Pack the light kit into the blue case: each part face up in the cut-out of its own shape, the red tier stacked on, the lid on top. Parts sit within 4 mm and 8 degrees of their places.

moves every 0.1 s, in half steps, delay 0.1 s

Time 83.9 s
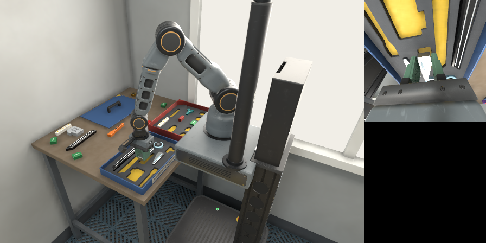C534 R458689457500600500413500549029e487560461

R502518500
R500512500
R500510500
R500506500
hold
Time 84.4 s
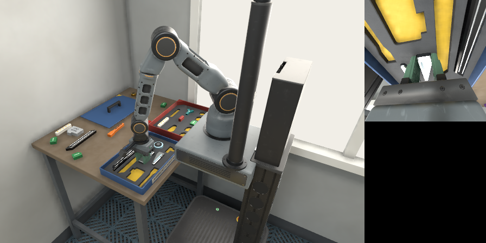C534 R458693457500600500413500549029e485562461

hold
R500500500500500500510
R500500500500500500507
hold
hold
R500498500
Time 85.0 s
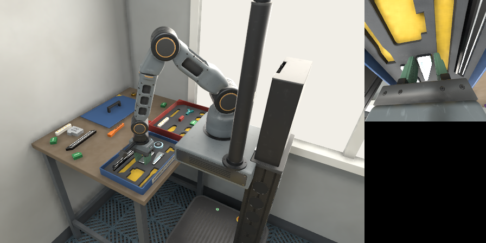C534 R458693457500600500413500549036e484563461

R500490500
R498478500
R492462503
R483454506500500500506
R461464512
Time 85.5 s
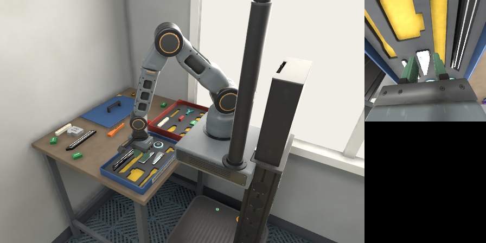C534 R455684458500600500413500549036e489557462

R440480517
R419492524500498498500
R401498530
R393500531500498500500
R389500532500496502500
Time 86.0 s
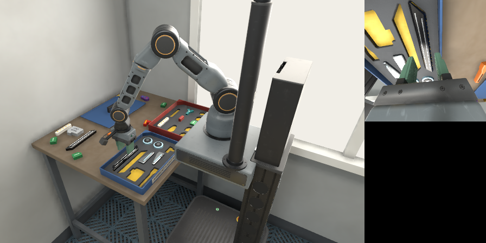C534 R433683465501600500412501548042e482564467

R389500532
R389500532500498500500
R389500532500498500500
R395500531500498502500
R411500527500498502500
